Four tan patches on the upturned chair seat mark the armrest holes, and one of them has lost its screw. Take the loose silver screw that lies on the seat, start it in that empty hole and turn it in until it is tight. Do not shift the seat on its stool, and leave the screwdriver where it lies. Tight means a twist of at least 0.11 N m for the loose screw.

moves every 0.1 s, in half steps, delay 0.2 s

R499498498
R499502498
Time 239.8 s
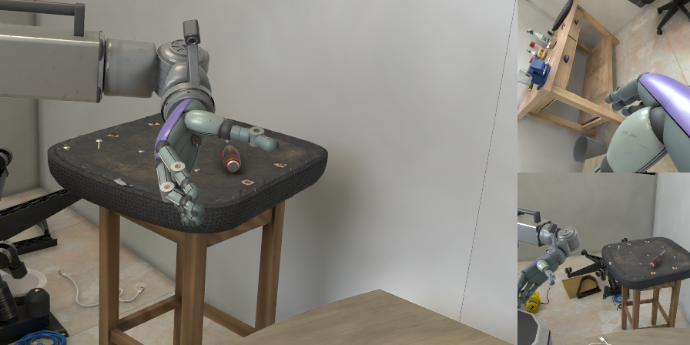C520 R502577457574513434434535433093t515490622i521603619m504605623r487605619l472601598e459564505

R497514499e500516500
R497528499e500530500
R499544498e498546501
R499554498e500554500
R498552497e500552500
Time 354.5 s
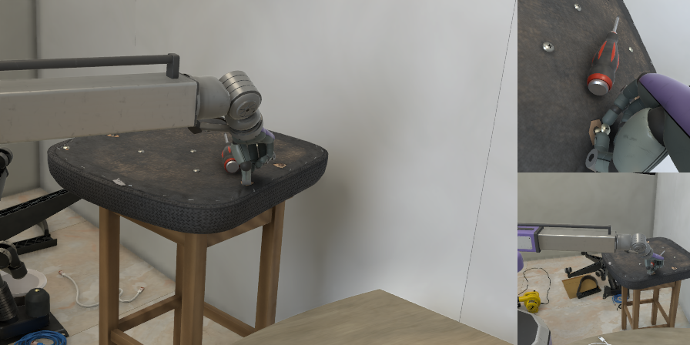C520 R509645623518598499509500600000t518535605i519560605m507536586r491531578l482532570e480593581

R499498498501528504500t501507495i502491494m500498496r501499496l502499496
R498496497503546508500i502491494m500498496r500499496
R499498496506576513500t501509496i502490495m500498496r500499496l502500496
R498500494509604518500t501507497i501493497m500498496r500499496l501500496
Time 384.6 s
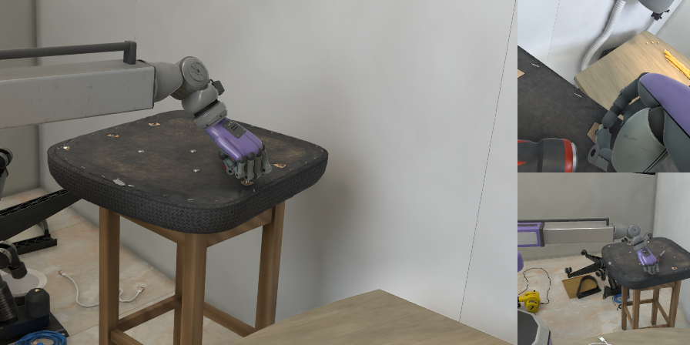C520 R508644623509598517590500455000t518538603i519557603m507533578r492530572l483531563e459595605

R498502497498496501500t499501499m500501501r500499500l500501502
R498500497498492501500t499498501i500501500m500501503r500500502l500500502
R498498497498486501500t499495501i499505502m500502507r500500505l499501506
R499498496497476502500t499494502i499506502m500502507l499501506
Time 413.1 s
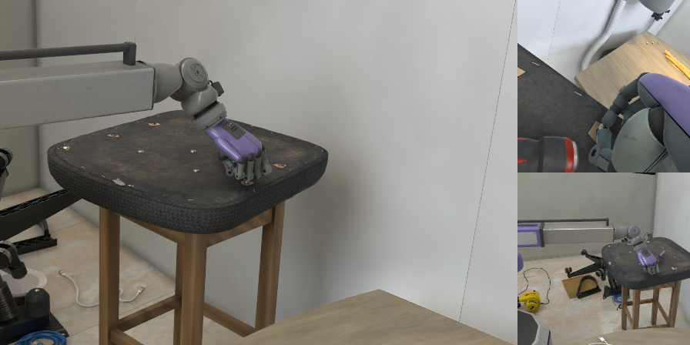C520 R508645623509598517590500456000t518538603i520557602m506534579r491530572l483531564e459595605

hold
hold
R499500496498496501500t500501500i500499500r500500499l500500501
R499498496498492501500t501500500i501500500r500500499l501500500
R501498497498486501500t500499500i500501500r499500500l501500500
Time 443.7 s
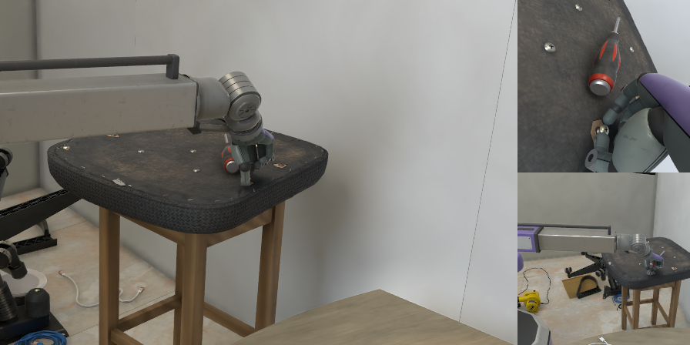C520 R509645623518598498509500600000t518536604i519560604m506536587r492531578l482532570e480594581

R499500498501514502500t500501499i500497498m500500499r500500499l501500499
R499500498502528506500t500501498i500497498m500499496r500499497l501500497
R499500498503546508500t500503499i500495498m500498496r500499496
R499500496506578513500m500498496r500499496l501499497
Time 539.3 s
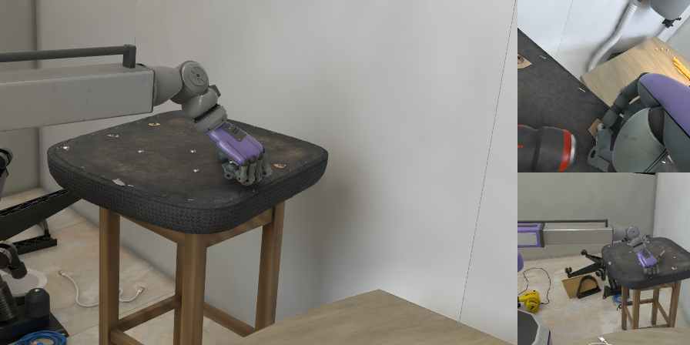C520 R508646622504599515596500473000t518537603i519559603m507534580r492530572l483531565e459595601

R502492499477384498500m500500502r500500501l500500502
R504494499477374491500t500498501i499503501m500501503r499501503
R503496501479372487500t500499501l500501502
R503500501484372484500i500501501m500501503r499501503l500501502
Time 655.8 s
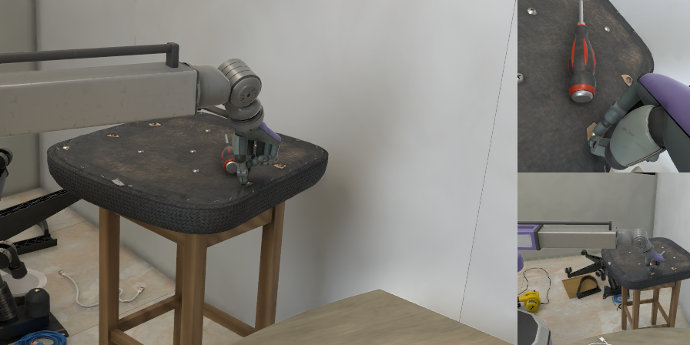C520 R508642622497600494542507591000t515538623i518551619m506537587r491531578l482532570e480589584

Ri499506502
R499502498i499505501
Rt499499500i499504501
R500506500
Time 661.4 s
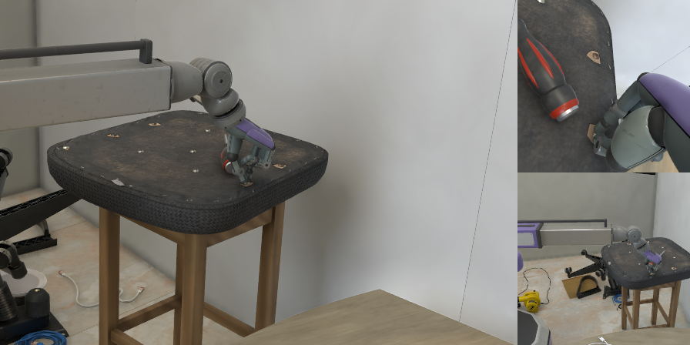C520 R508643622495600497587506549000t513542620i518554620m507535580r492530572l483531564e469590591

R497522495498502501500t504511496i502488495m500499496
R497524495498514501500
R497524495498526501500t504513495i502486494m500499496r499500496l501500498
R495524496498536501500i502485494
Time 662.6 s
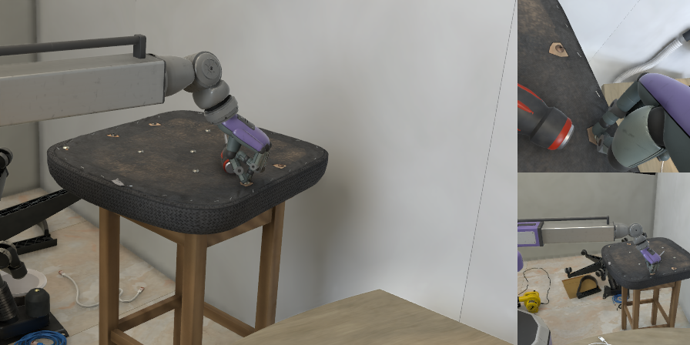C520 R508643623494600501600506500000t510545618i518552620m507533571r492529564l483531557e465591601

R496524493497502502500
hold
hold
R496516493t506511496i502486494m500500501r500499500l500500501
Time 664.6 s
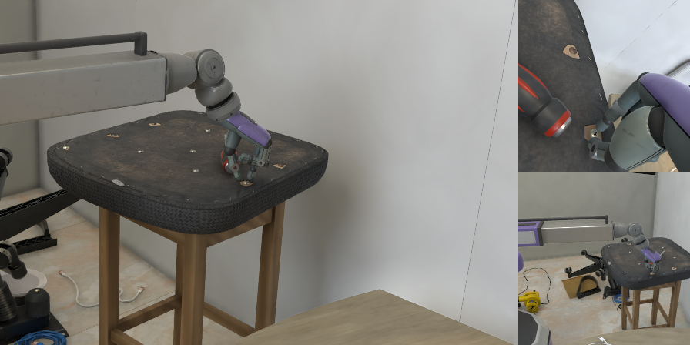C520 R507641622493600496592508539000t515536622i516559621m506536587r491531578l482532570e467588593

R502496499502404499500t500504500i499505501
R502498499503426501500t500504500
R502500499503454501500t500505500i500499500
R499504498501478502500i501496500
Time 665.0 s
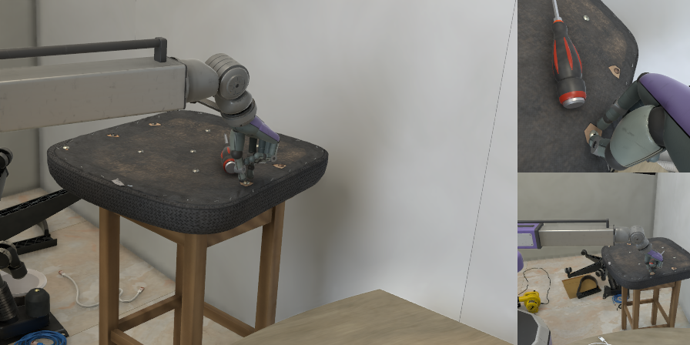C520 R508640622497600493551507586000t515539622i515564623m506536587r491531578l482532570e478588585

Ri501495499
Ri501495499
hold
Ri500499500
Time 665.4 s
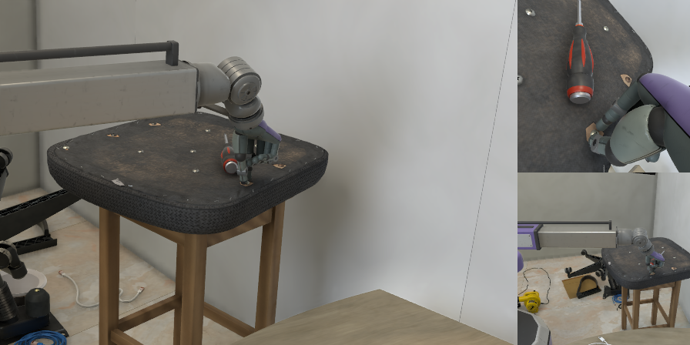C520 R508641622497600493543507590000t516540623i517559622m506537588r491531578l482532570e480589584

Ri500499500
Ri500499500
R497504499500502500500i500496499
R497508499497504499500i500496499
R497512499497506499500i501496499
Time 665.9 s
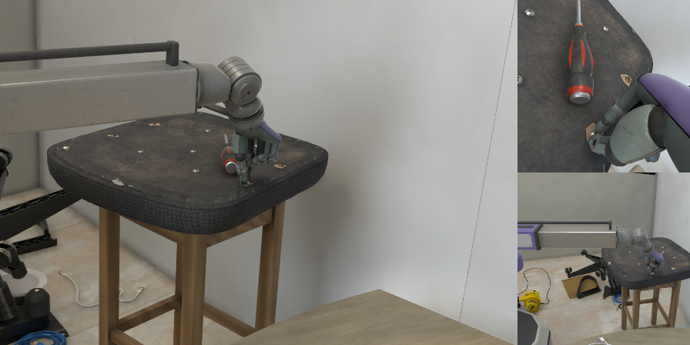C520 R508641622497600494543507590000t516540623i517557621m506537588r491531578l482532570e480589584

R500516500498506501500t500508497i501496499m500499498r500500499l501500500
R500520500500506500500t501511496i501494498m500498496r501499496l501499497
R500524500502508499500t501513496i501493498m500498496l502499496
R497526499502516499500t501512496i501494498m500498496r500499496
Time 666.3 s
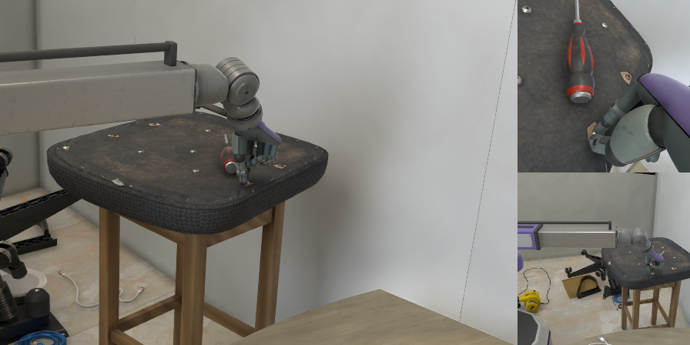C520 R508642622496600493546508588000t515540623i517553620m506537587r491531578l482532570e480589585

R497530499502522499500i501495498m500498496r500499496l501500497
R497530499502530499500m500498496r500499496
R499532498502534499500m501498496r500500497
R499532498500526500500
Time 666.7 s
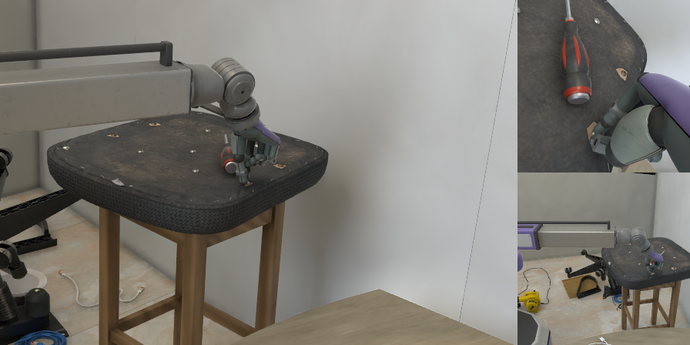C520 R508642622496600494558507581000t514541622i518552620m506536584r492529573l483531565e477590585

Ri501494498
Rt503512496i501493498
R499532498t503513495i501492497m500498497r500500498l501500500
Rt503515495i501491497r500500497l501500499
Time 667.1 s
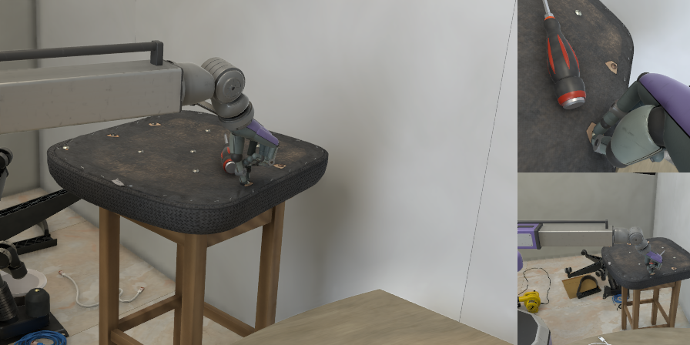C520 R508642622496600495567506574000t513541622i518552620m507536582r492530572l483531564e474590586

R499532498500508500500
R499530498500520500500t502510497i500495498
R499530498498532501500
R501530497499538503500i501495498m500498499r499500500l500500502
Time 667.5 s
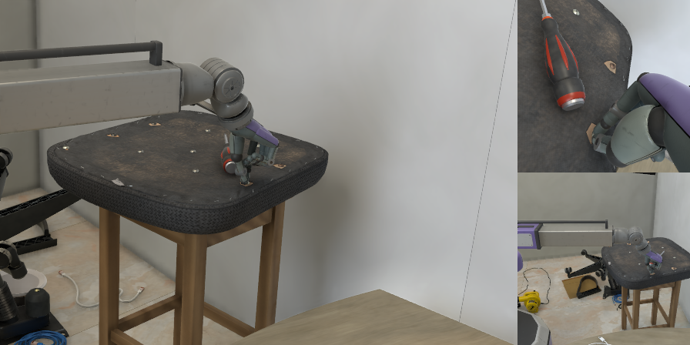C520 R508642622496600496573506568000t513543621i517551620m506537581r492530570l483531563e473590587

R501530497498542501500
R499530496500542500500
R499532496500542500500
R498530497500542500500
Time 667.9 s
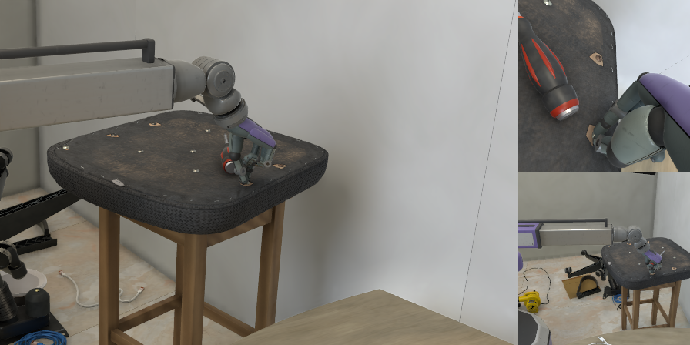C520 R508642622495600497587506549000t512543621i518552620m506537581r491530571l482531564e469590591

R498530497498534501500
hold
R499530498498506501500
hold
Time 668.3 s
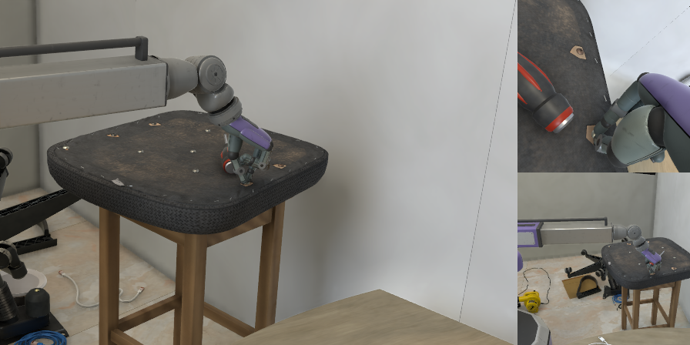C520 R508642622494600499596506529000t512543621i518553620m506537581r491530571l482531564e467590595

hold
R499522498m501498500r500501500l501501502
R499514498t504504499i500498499r500501502
R498508497t504495500i499505501m500499504r500501503l500500504
R498500497t503489501i498511503m500500504r500501503l500501506
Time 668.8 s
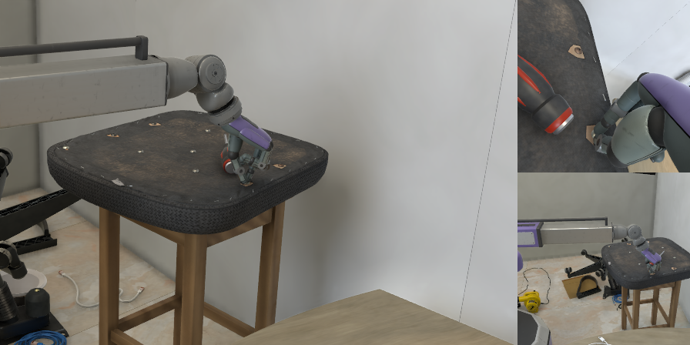C520 R508642622494600498596506529000t512543621i517553620m506537581r492530573l482531565e467590595

R499492498t503488501i498511502m500500505r500501503l500500504
R499486498t502488501i498511502r500501502l500501502
R499486498t501495501r500500502l500501502
Rt500499500i500501500
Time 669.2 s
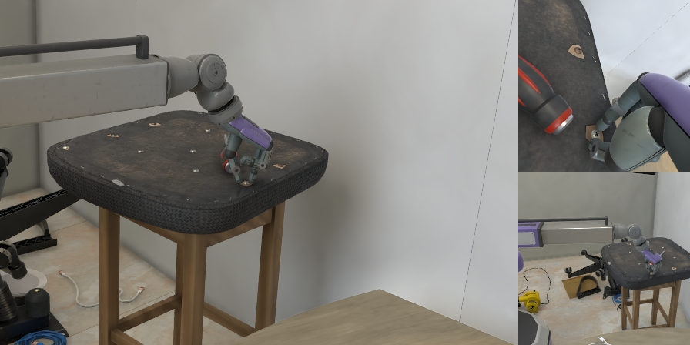C520 R508641622494600498596507529003t515532622i516564622m506536586r492532577l482531569e466589595

Ri500499500
hold
Rt500501500
R497492499501498497500t500495500i500505500
R496478498504492492500t500492500i500509500
R495458496507484486500t500489500i500511500
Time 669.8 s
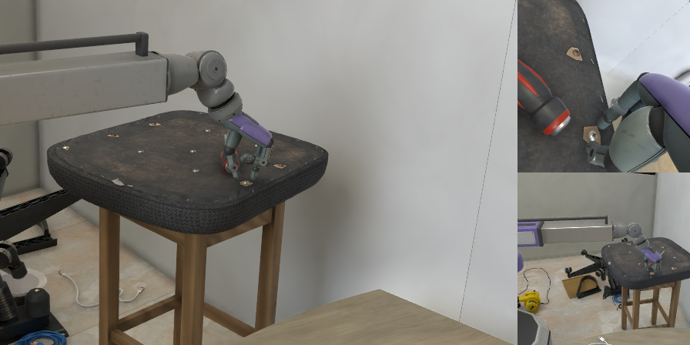C520 R508640622494600498596507529005t515531622i515565623m506536586r492532578l482532570e466588595

R494442494513478479500t500491500i500509500
R493430493514474474500
R489426491516472473500
R485430488516472473500
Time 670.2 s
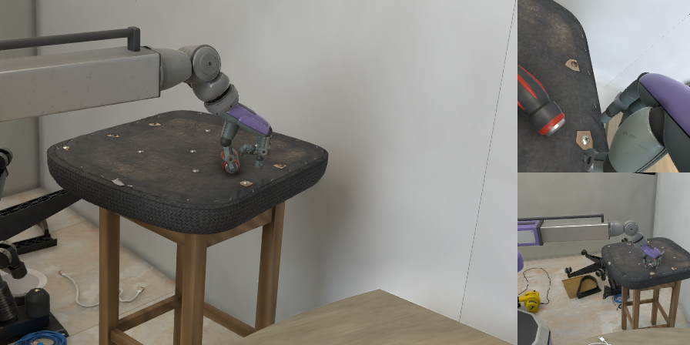C520 R507632622504600504592495539022t515519622i515576623m506536587r492532578l482532570e461583588

R480432484516472473500
R481438482514476474500
R483450485511480481500
R489470491508486487500
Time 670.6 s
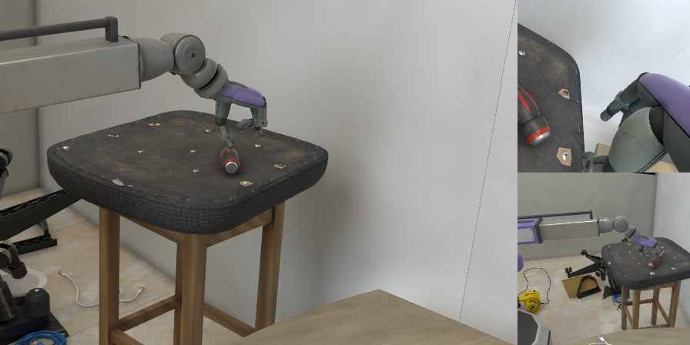C520 R505617620523596517578472555024t515518622i515577623m506536587r492532578l482532570e454578577

R494486494
hold
R499498498
hold
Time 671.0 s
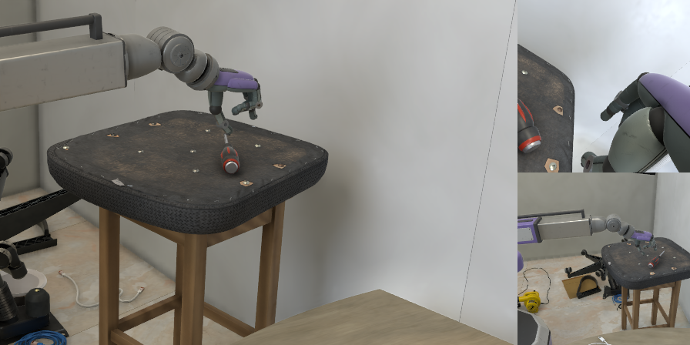C520 R503613619527594522573465559024t515518622i515577623m506536587r492532578l482532570e452577573

hold
hold
hold
hold
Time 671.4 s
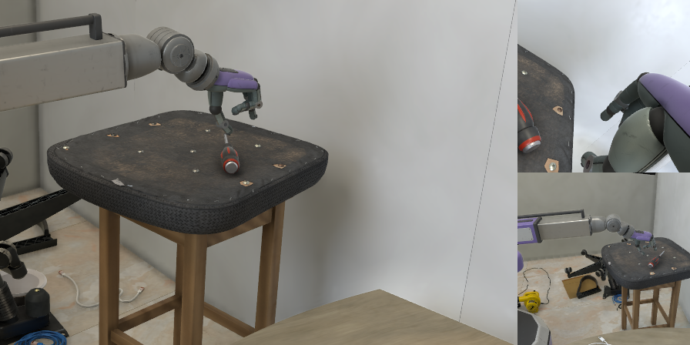C520 R503613619527594522573466559024t515518622i515577623m506536587r492532578l482532570e452577573

hold
hold
hold
hold
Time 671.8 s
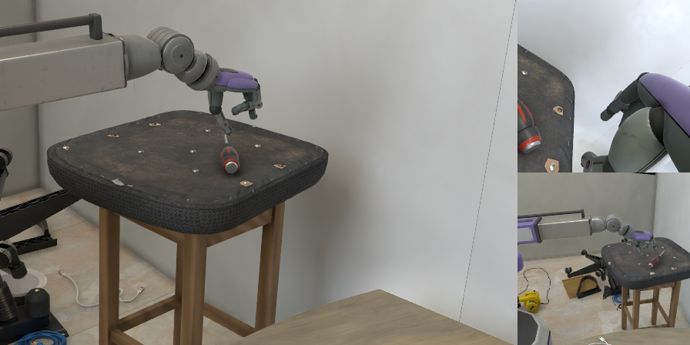C520 R503613619527594522573466559024t515518622i515577623m506536587r492532578l482532570e452577573

done
